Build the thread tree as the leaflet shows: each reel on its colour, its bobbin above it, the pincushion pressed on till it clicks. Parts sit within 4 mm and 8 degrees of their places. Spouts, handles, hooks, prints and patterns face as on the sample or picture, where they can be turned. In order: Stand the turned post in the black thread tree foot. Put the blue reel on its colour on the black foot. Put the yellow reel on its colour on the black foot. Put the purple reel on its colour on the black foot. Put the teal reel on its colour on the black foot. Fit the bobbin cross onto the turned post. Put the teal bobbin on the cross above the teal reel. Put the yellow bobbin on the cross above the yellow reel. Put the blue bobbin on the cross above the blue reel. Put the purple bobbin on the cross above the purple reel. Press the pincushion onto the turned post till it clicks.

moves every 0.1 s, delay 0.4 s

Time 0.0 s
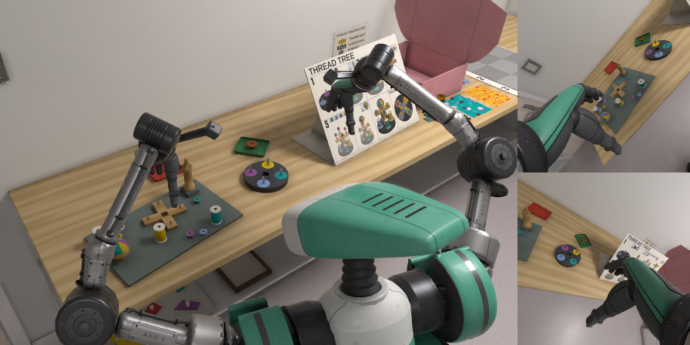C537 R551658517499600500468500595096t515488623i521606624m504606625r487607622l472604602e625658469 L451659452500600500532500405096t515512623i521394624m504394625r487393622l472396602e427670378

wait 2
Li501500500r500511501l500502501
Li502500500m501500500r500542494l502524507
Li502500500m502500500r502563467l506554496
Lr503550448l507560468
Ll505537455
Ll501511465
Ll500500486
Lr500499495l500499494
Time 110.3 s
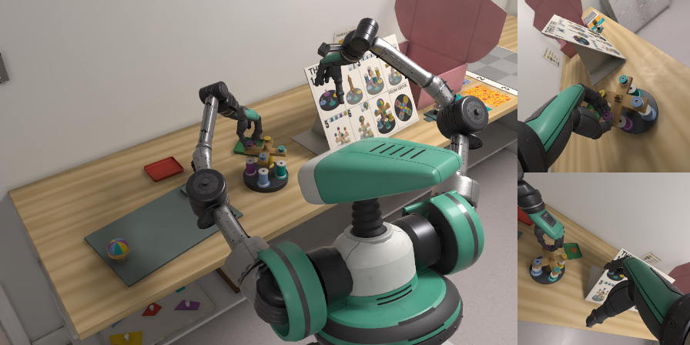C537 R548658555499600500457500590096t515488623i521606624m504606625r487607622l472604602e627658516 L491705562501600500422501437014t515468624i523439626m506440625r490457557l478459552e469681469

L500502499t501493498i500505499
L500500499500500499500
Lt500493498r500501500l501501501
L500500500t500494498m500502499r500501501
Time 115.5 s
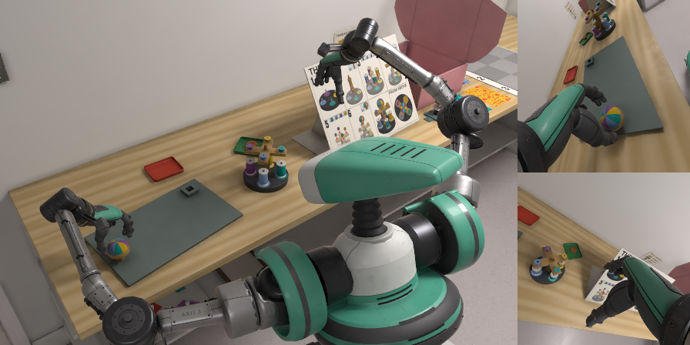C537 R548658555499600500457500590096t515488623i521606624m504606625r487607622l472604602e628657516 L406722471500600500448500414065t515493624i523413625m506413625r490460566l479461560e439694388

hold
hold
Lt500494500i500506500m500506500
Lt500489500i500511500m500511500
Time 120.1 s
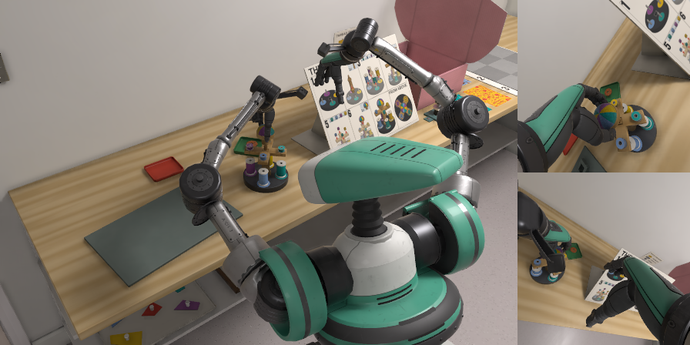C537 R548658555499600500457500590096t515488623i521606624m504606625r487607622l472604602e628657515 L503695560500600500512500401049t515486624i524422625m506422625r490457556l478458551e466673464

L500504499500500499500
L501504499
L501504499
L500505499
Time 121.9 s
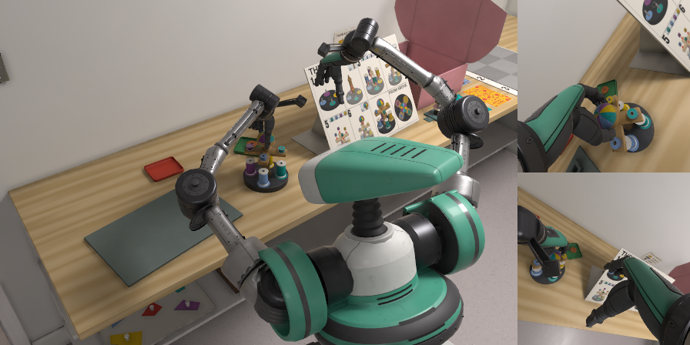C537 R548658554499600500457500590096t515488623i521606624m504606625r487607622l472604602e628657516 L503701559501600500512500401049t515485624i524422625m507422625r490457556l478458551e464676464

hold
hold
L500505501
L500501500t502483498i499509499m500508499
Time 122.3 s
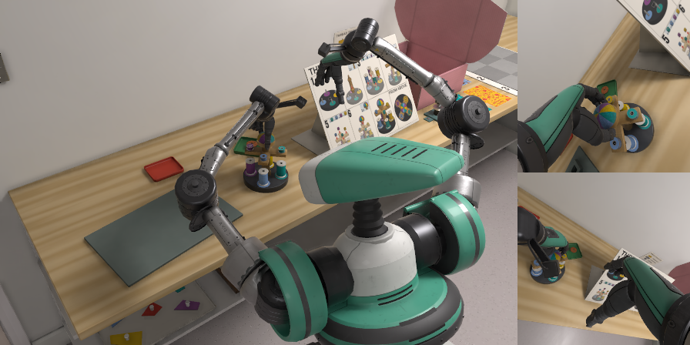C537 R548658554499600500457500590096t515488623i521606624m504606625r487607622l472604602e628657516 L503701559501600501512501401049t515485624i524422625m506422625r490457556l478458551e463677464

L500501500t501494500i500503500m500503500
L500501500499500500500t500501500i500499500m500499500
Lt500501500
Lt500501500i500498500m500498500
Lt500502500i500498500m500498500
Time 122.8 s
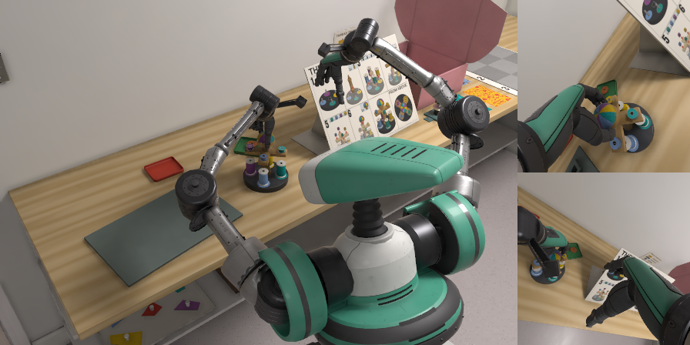C537 R548658554499600500457500590096t515488623i521606624m504606625r487607622l472604602e628658516 L503701559501600501512500401049t515485624i524421625m506422625r490457556l478458551e464677464

Lt500505500i500495500m500495500r500501501l500501501
Lt500504500r500501502
Lt500502500r500502506l501502505
Lr500501504l501501504
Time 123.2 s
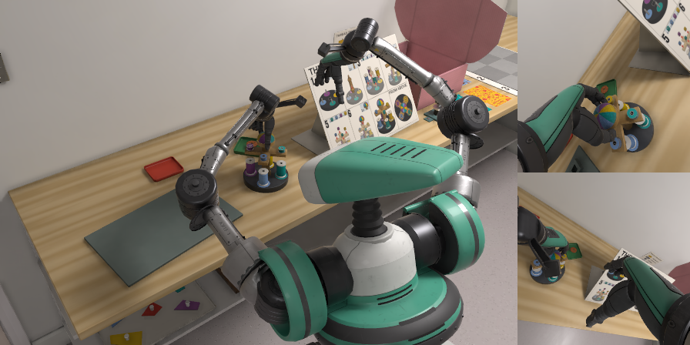C537 R548658555499600500457500590096t515488623i521606624m504606625r487607622l472604602e628657516 L503702559501600500512500401053t515488624i524420626m506420625r490457556l478458551e464677464

L500498500r500503504
L500493500r500502503l501501503
L500485500r500501503
L500477499l500501502
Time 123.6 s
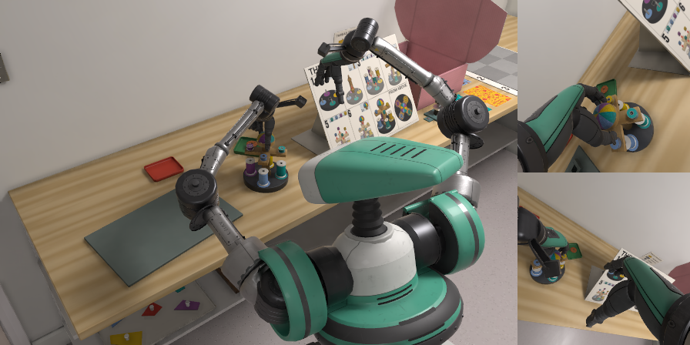C537 R548658554499600500457500590096t515488623i521606624m504606625r487607622l472604602e628657515 L503702559501600500512500401062t515492624i524415626m506415625r490459559l478460553e464677464

L500471498r500499501l500500502
L500463493r500499501e507482498
L499458486r500499501e505477493
L497465469
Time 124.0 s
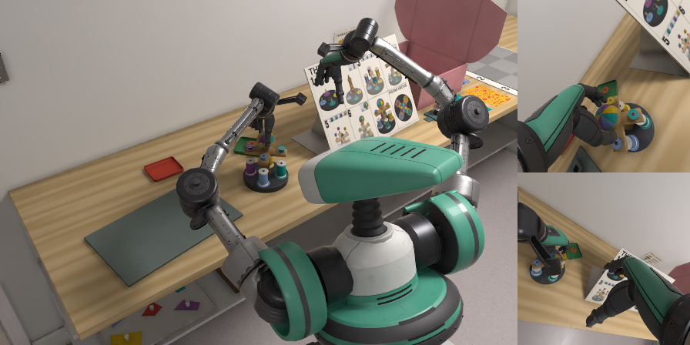C537 R548658555499600500457500590096t515488623i521606624m504606625r487607622l472604602e628657515 L503699559501600500512499401062t515492624i524415626m506415625r490461564l479461557e465675464

L496480454r500500501
L494486446
L495490444
L496491448
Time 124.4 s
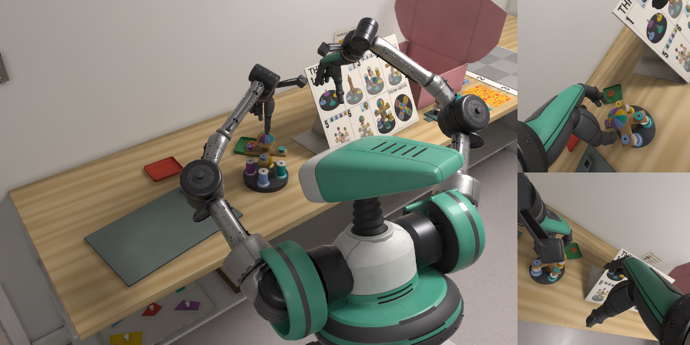C537 R548658555499600500457500590096t515488623i521606624m504606625r487607622l472604602e628657515 L503683556501600500512500401062t515492624i524415626m506415625r490460565l479461559e468668463

L497492455e483498474
L498495466e487498478
L498498478
L499498489
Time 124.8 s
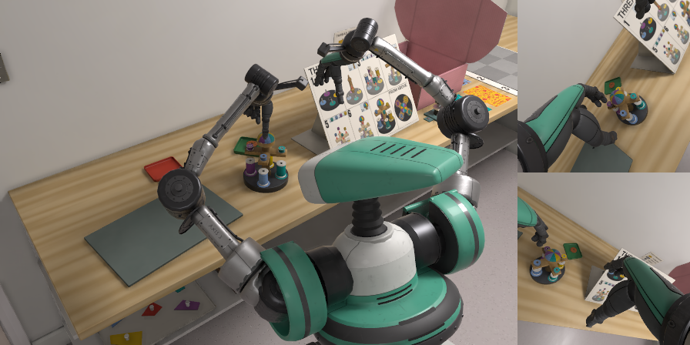C537 R548658555499600500457500590096t515488623i521606624m504606625r487607622l472604602e628657516 L501676535501600500513500401062t515492624i524415626m506415625r490460566l479461559e456667451

hold
hold
hold
hold
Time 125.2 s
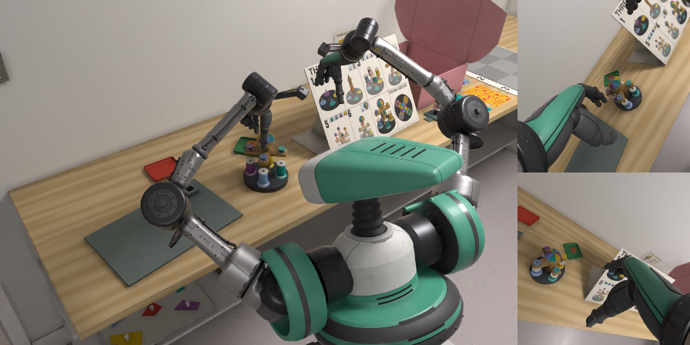C537 R548658554499600500457500590096t515488623i521606624m504606625r487607622l472604602e628657515 L500674520501600500512500401062t515492624i524415626m506415625r490460566l479461559e450666442

hold
hold
hold
hold
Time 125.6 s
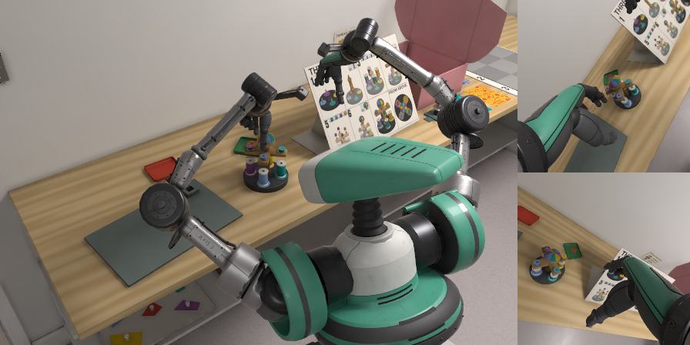C537 R548658555499600500457500590096t515488623i521606624m504606625r487607622l472604602e628657515 L500674519501600500512499401062t515492624i524415626m506415625r490460566l479461559e450667442

hold
hold
hold
hold
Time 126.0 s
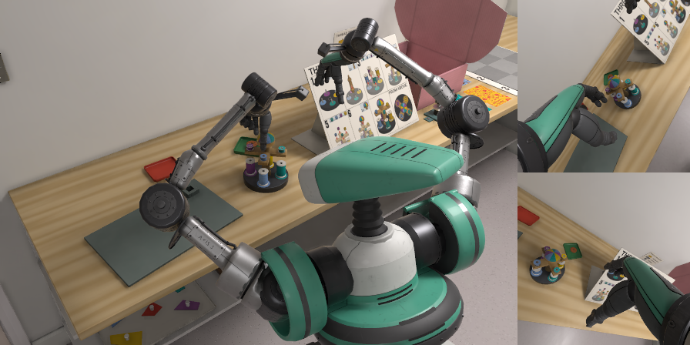C537 R548658555499600500457500590096t515488623i521606624m504606625r487607622l472604602e628657515 L500674519501600500512499401062t515492624i524415626m506415625r490460566l479461559e450667442

hold
hold
hold
hold
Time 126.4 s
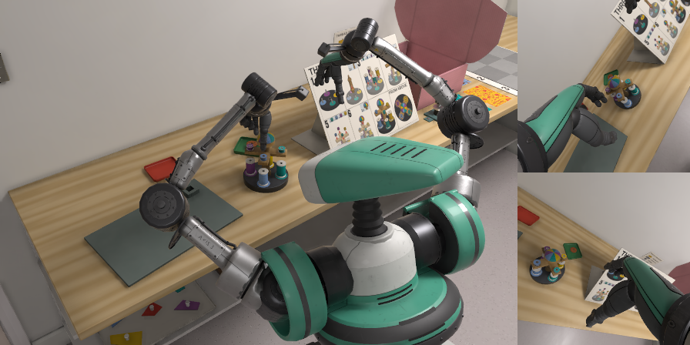C537 R548658555499600500457500590096t515488623i521606624m504606625r487607622l472604602e628657515 L500674519501600500512499401062t515492624i524415626m506415625r490460566l479461559e450667442

done
